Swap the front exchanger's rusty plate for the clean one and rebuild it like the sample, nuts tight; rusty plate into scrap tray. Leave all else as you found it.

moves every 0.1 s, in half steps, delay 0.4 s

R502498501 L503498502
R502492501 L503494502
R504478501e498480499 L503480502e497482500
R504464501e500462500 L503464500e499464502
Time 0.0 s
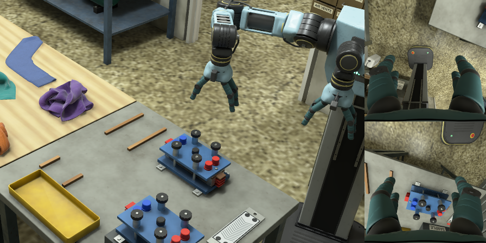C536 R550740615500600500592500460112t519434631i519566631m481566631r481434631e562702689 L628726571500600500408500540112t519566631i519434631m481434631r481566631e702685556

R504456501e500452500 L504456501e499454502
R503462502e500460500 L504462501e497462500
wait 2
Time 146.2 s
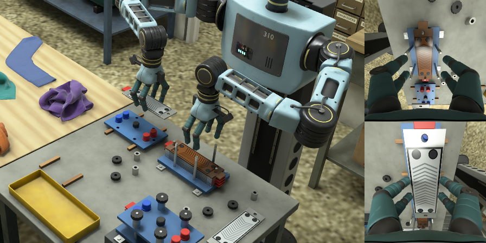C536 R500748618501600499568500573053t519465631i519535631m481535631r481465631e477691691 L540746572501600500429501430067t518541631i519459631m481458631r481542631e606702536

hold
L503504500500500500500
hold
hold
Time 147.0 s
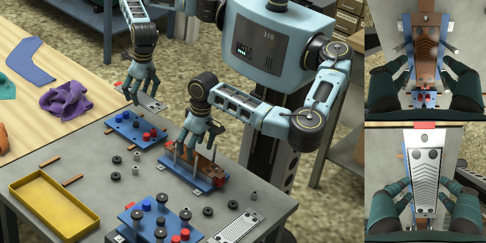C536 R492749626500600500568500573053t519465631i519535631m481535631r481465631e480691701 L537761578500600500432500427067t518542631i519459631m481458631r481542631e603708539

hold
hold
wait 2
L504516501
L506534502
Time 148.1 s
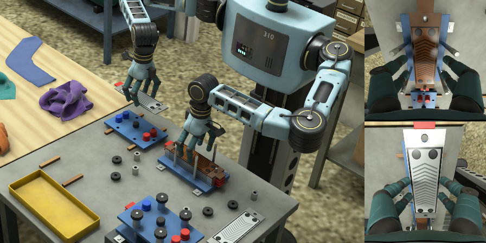C536 R493749625500600500568500573053t519465631i519535631m481535631r481465631e479691700 L537763577500600500432500427067t518542631i519459631m481458631r481542631e603709539

Lt500495500i500505500m500506500r500494500
L503500500t500499500i500502500m500503500r500497500
Lt500495500i500508500m500508500r500491500
Lt500495500i500505500m500505500r500495500
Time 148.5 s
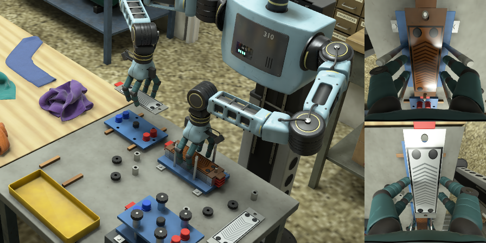C536 R493749625500600500568500573053t519465631i519535631m481535631r481465631e479691700 L537768577500600500432500427067t518542631i519459631m481458631r481542631e603712540

Lm500505500r500495500
Lt500495500i500500499m500500499r500501500
Lt500498499i500505499m500505499r500495499
Lt500495499i500511499m500511499r500489499
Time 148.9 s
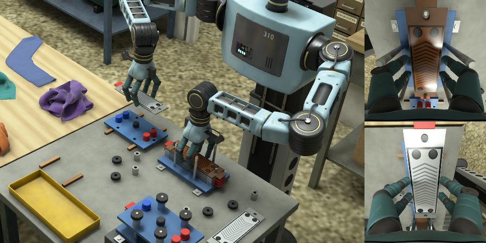C536 R493749625500600500568500573053t519465631i519535631m481535631r481465631e479691700 L537769577500600500432500427062t518539632i519461631m481461631r481539631e603712540

Lt500492499i500516498m500516498r500484498
Lt500491499r500485498
Lm500514498
hold
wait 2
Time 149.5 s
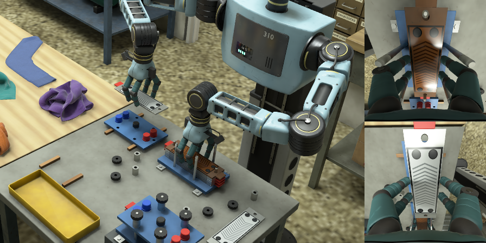C536 R493749625500600500568500573053t519465631i519535631m481535631r481465631e479691700 L537769577500600500432500427053t518535631i519466631m481466631r481535631e604712540

L503496500
L503486500
L503470500
L503440500
L502414501
L494396498
L481396495
L447426486500500500500
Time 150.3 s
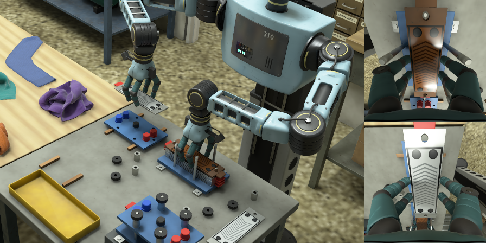C536 R493749625500600500568500573053t519465631i519535631m481535631r481465631e479691700 L537767577500600500432500427053t518535631i519466631m481466631r481535631e603711539

L410464478
L387494472
L378508470
L379512469
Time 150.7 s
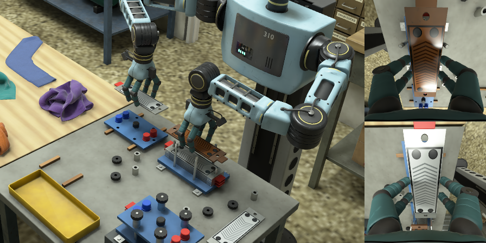C536 R493749625500600500568500573053t519465631i519535631m481535631r481465631e479691700 L535751577500600500432500427053t518535631i519466631m481466631r481535631e601704539

L384512470
L406510474
L431508481
L463504489
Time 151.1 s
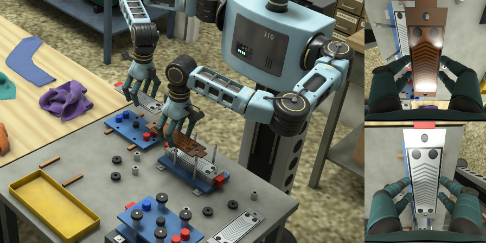C536 R493749625500600500568500573053t519465631i519535631m481535631r481465631e479691700 L518747572501600501432501427053t518535631i519466631m481466631r481535631e589700546

hold
hold
hold
hold
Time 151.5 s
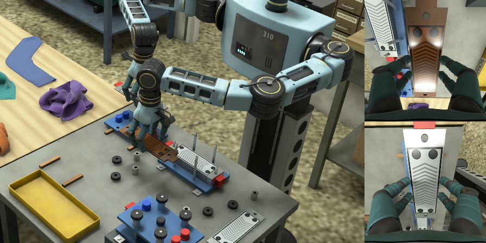C536 R493749625500600500568500573053t519465631i519535631m481535631r481465631e479691700 L500749568501600501432502427053t518535631i519466631m481466631r481535631e576697559

hold
hold
hold
L504500501
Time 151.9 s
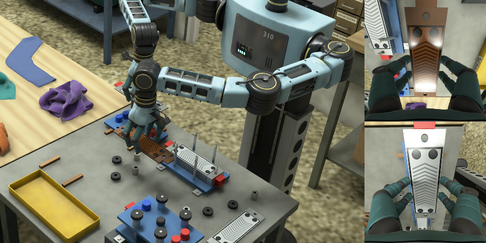C536 R493749625500600500568500573053t519465631i519535631m481535631r481465631e479691700 L498749567500600500432500427053t518535631i519466631m481466631r481535631e574697561

hold
hold
hold
hold
B504499500
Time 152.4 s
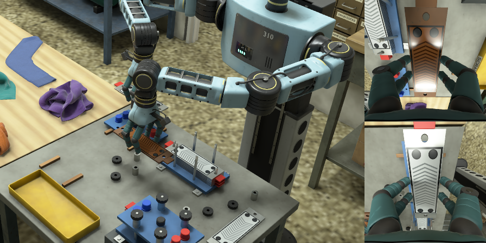C536 R493749625500600500568500573053t519465631i519535631m481535631r481465631e479691700 L497749567500600500432500427053t518535631i519466631m481466631r481535631e574697561

B512498500
B521496500
B529494500
B537492500
B543491500
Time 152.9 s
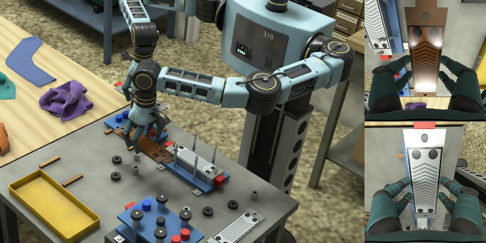C536 R492748625500600499568500573053t519465631i519535631m481535631r481465631e479691700 L497749567500600500432500427053t518535631i519466631m481466631r481535631e574697560

B547490500
B550489500
B553488500
B554489500
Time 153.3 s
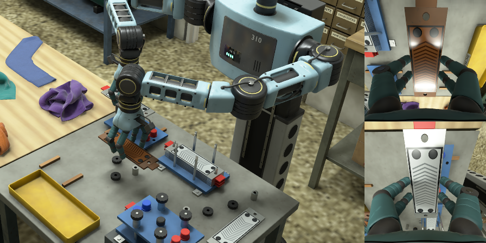C536 R483749618500600500568500573053t519465631i519535631m481535631r481465631e469691693 L487749560500600500432500427053t518535631i519466631m481466631r481535631e564697554

B552489500
B550489500
B547490500
B542492500
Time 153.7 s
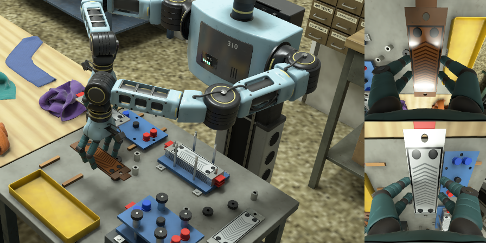C536 R462749603500600500568500573053t519465631i519535631m481535631r481465631e451691681 L467749546500600500432500427053t518535631i519466631m481466631r481535631e546697541

B535493500
B528494500
B520495500
B511497500
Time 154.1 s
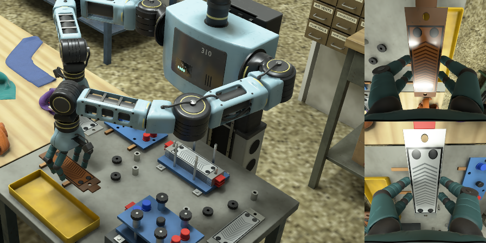C536 R446749592500600500568500573053t519465631i519535631m481535631r481465631e432691668 L450749535500600500432500427053t518535631i519466631m481466631r481535631e527697528

hold
hold
hold
hold
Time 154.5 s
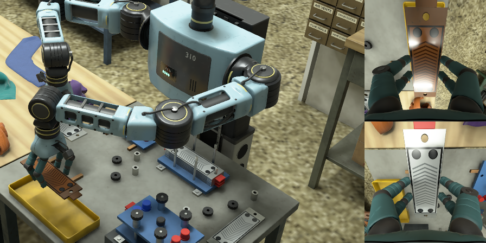C536 R434749584501600500568500573053t519465631i519535631m481535631r481465631e422691660 L439750527500600500432500427053t518535631i519466631m481466631r481535631e517697520

hold
hold
hold
hold
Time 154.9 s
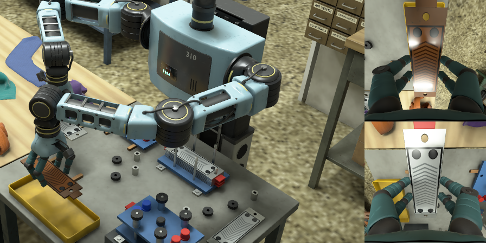C536 R435748585500600499568500573053t519465631i519535631m481535631r481465631e421691660 L440749527500600500432500427053t518535631i519466631m481466631r481535631e516697520

L505516507
L504538511
L503574512
L503598510
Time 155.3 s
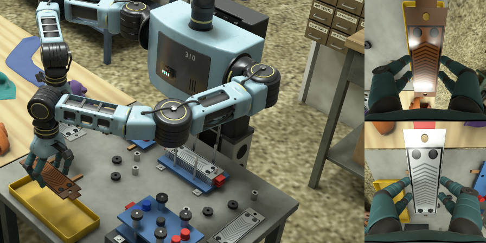C536 R434749584500600500568500573053t519465631i519535631m481535631r481465631e421691660 L439749527500600500432500427053t518535631i519466631m481466631r481535631e516697520

L503612505500498500500
L504608501
L504584501
L504558501
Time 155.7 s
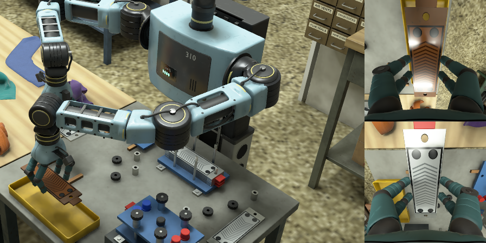C536 R434749584500600500568500573053t519465631i519535631m481535631r481465631e421691660 L439758528500600500432500427053t518535631i519466631m481466631r481535631e516700521

L504530501
L504512501t500494499i500510498m500510498r500489498
Lt500498500i500503500m500503500r500496500
Lt500501500i500499500m500499500r500501500
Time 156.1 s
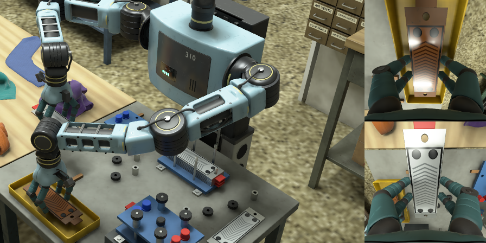C536 R434749584500600500568500573053t519465631i519535631m481535631r481465631e421691660 L439774529501600500432501426053t518535631i519466631m481466631r481535631e515708525

L503496500t500503500i500497500m500497500r500503500
L503492500t500504500i500496500m500496500r500504500
L504476501i500497500m500497500
L504458501
L504428501
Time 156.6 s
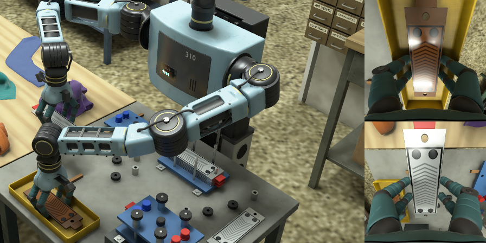C536 R434749584500600500568500573053t519465631i519535631m481535631r481465631e421691660 L439779529500600500432500426055t518536631i519465631m481465631r481536631e515710527

L504404501i500499500m500499500
L508388503
L509386507
L513406510
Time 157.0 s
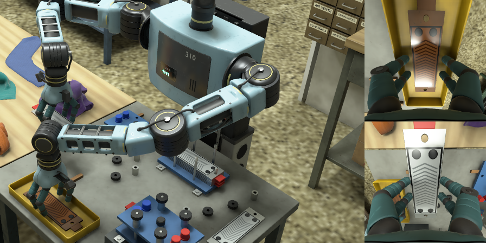C536 R434749584500600500568500573053t519465631i519535631m481535631r481465631e421691660 L439775529500600500432500426062t518539631i519461631m481461631r481539631e515708525

L516434512
L514464508
L509484505
hold
